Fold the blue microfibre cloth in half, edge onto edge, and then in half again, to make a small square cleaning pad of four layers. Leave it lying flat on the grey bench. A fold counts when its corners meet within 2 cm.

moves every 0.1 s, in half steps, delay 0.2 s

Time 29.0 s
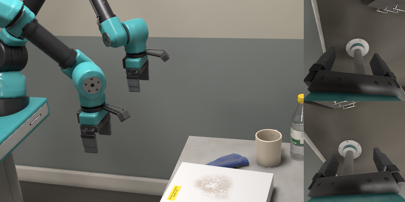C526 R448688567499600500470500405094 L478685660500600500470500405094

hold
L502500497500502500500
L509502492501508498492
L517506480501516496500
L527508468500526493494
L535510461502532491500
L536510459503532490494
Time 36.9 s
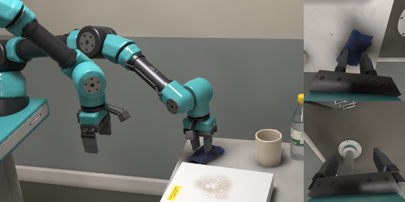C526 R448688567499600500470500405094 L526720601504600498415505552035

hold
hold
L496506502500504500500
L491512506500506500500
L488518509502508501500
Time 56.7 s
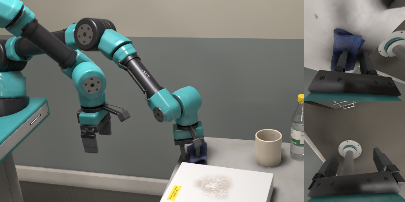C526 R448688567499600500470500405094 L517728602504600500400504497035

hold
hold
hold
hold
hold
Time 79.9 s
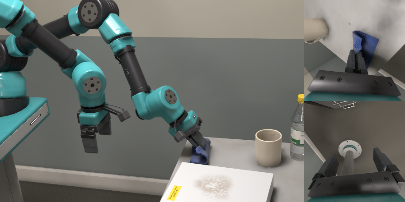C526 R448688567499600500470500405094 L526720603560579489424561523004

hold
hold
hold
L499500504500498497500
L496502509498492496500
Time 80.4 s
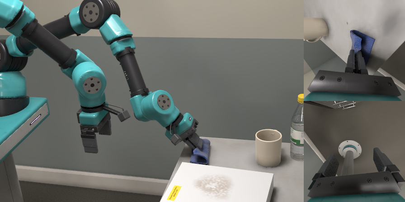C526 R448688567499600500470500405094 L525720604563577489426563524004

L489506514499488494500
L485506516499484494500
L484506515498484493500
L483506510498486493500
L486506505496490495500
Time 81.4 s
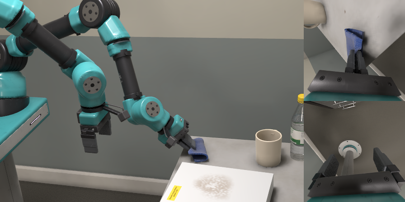C526 R449688567499600500470500405094 L520722608569572497428569509004

L500510500495500496500
L502512501494498495500
L503510500495500496517
L506502499
L508494499
L506490499
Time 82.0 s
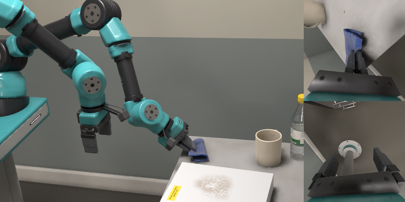C526 R449688567499600500470500405094 L520725608571570495430571507011

L501490498
L492486501499494502500
L483480502495488504500
L482478501492482507500
L487480500490474510506
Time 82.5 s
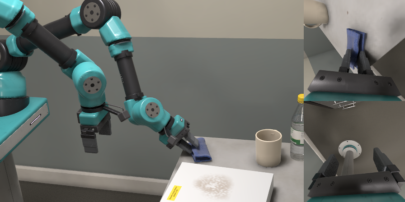C526 R448688567499600500470500405094 L520721608571571496429571504021

L494488498488470513500
L500494500488468513509
L500496500488468513500
L500496500488468513504
L500498500488468513500
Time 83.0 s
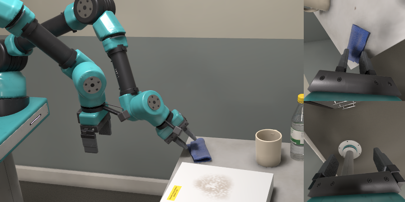C526 R448688567499600500470500405094 L517718608563578506425562478031

L500498500489468514504
L500498500489468514500
L501498498488468513504
L503498500488470513500
L503498500488468513503
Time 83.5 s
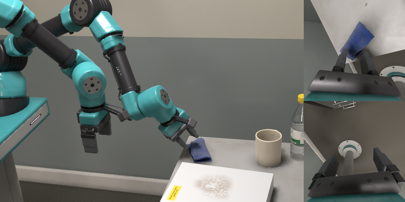C526 R448688567499600500470500405094 L518717608549586513429548448042

L503498500488468513500
L503500500488468513500
L503500500488468513500
L506502499488468513503
L507502500488468513500
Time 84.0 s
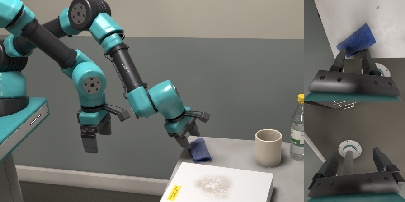C526 R449688567499600500470500405094 L519717608533593514444532423046

L507504500488470513500
L508504499488470513500
L508506499488468513504
L508506499488468513500
L510506500488468513500
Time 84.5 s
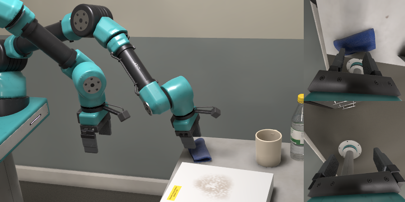C526 R448688567499600500470500405094 L521718608517598510467515407052

L508506499488470513500
L508508499489470514500
L507506500492474511500
L504506501492482507503
hold
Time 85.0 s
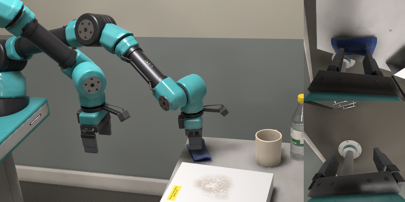C526 R449688567499600500470500405094 L523719607503600502495502400053

L503500500
hold
hold
hold
hold
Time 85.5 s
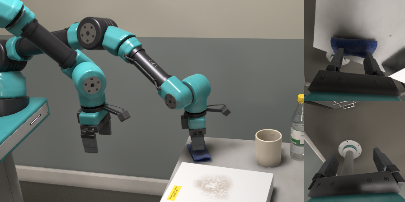C526 R449688567499600500470500405094 L524720608501600499500499400056

L503508502500496500500
L506518502500492500500
L506528502500488500500
L506532502500488500500
L503526502500492500500
L502516501500498500497
L500508500500504500500
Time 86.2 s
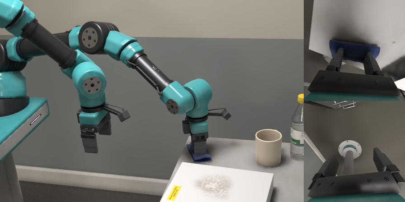C526 R449688567499600500470500405094 L525726608500600499509499400056

L501506498500510500500
L501504496500518500500
L500504493500522500500
L500504493500524500500
L502504494500524500503
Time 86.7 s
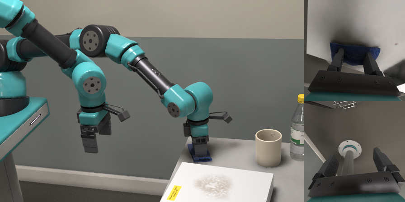C526 R448688567499600500470500405094 L525727607501600499500499400053

L501504496500520500500
L501502496500514500500
L499492494500508500500
L499482492501504498490
L498472479508502493490
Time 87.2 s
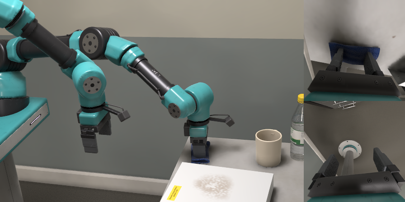C526 R449688567499600500470500405094 L526727606501600499483499402056

L500468467515502486490
L497476458518502483494
L498488456518500483492
L497500460515500484500
L499506474511502488500
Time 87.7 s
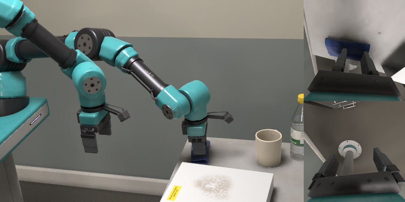C526 R449688567499600500470500405094 L525720598511599510481512403036

L501506488
L500502497501500498500
L500500500
hold
hold
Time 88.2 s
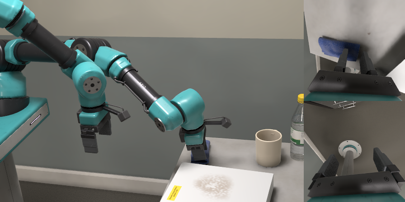C526 R448688567499600500470500405094 L525721594517597517482520404035

hold
L501504498500500497500
L502508497
L502510494500498497500
L504510495501498496500
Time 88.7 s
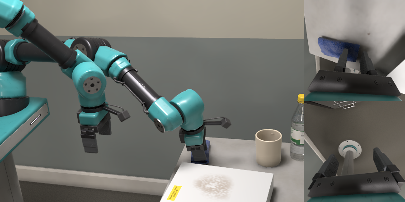C526 R449688567499600500470500405094 L525722593519597517482520404035

L504510495501498496500
L501510496498498496500
L501510496
L502510497500500497500
L501512498
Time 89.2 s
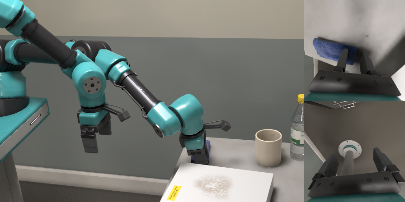C526 R448688567499600500470500405094 L526725592522596517485520403035

L500512500
L500512500
L500512500
L500500500
hold
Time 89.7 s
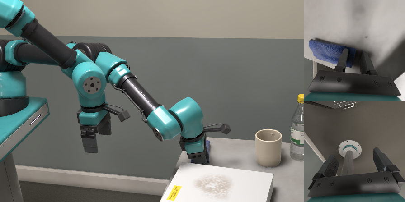C526 R448688567499600500470500405094 L526727592522596516485520403034

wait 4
L502502501500498500494
L502504501500498500487
L502504504500500500500
L502504504500500500493
hold
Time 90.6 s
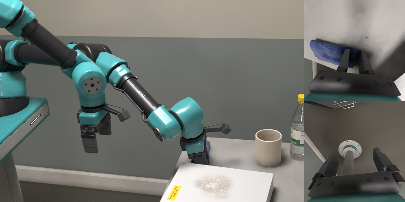C526 R448688567499600500470500405094 L526727592522596517486520403022

L500502503500500500492
L499502504
hold
L500502503
hold
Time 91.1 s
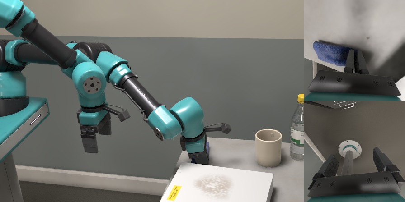C526 R448688567499600500470500405094 L526727593522596517486520403007

L500502503
L500502503500500500495
hold
hold
L500504500
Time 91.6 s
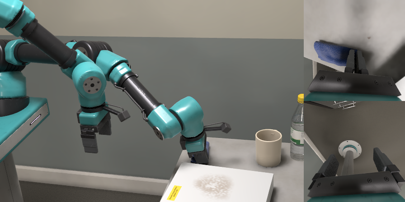C526 R449688567499600500470500405094 L526727593522596517486520403004

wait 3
L500500500494500501500
L500496500489500502500
L499490502480502503500
L500484503472502504500
L502478504468500506500
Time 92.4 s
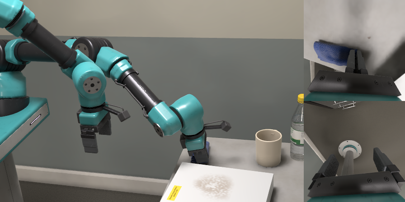C526 R448689567499600500470500405094 L526726593521597509485512402004

L502478504467500507500
L501476508465500506500
L500476513465500506500
L502478514465500506500
L504480518465500506500
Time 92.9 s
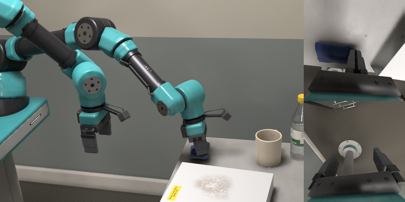C526 R449688567499600500470500405094 L527720595516596478485480403004

L504482521466502505500
L503484522466502505500
L502490524465500506500
L503492525465500506500
L505494524467500507500
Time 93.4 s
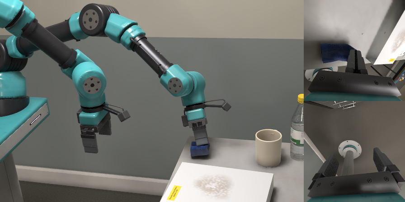C526 R448688567499600500470500405094 L527715601512585448487450415003

L503496522468500506500
L504498518475500503500
L502498511486502502500
L501500506493502502500
hold
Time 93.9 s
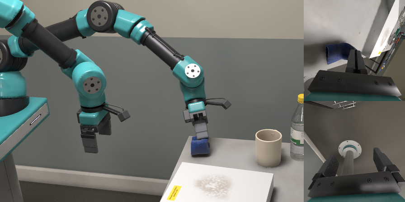C526 R448688567499600500470500405094 L528714606509570429489430429003

L500500500
hold
R502500501500500500496 L500500500
R515502504503500500500 L501502506497500500500
R531506509506498499488 L500504513493500500500
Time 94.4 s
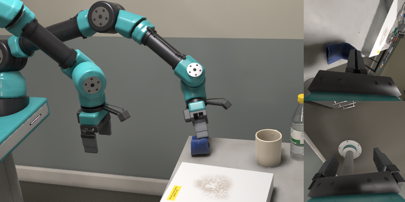C526 R449688567499600500470500405091 L528714607508569429489429430003

R555510517510496497500 L502506521490500500500
R579514522514496495485 L502508524488500503500
R591518526516496495500 L501512526488500503500
R593518530518494496484 L499514524486500502500
R591518532518494496500 L500518523489500502500
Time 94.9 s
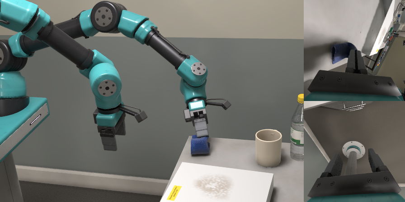C526 R466692571502599511472511404066 L529716612508563423490423437003

R595522534516494495484 L502522521490500503500
R592522534516494495500 L501522516492500501500
R591524536518496496484 L500524513492500501500
R591526539519496494500 L500518507
R587528541518496493484 L501512506
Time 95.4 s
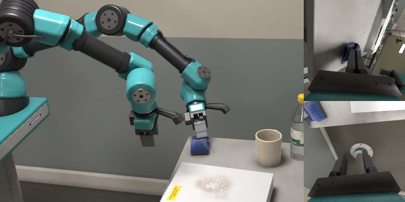C526 R491698581504596527478527406033 L529722617507556417491418444003

R583530543516494495500
R579534548516494495487
R575538554518496493500
R567540558516496495492
R556546562512496497500
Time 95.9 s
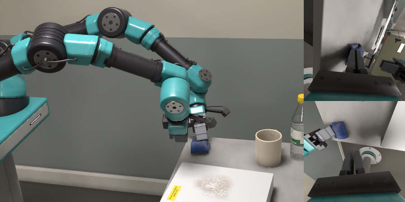C526 R514707594507590543484544411005 L529724618507555417491417444003

R545548564510498497500
R527536548
R511524528501500498500
R505510514
hold
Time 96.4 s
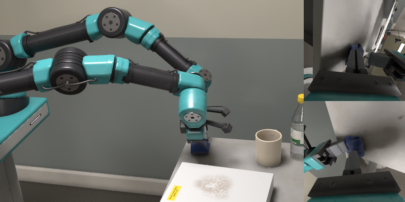C526 R524717608507587549487550414000 L529724618507555417491417444003

hold
hold
L502498504
L504496508
L504496511
L504500511
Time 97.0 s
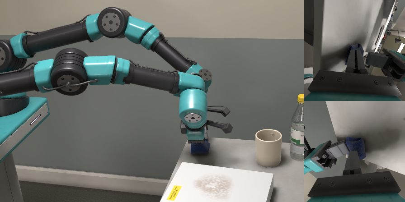C526 R524717609508587549487550414000 L529723619507555417491417444003

L504502508
L502504504
hold
hold
hold
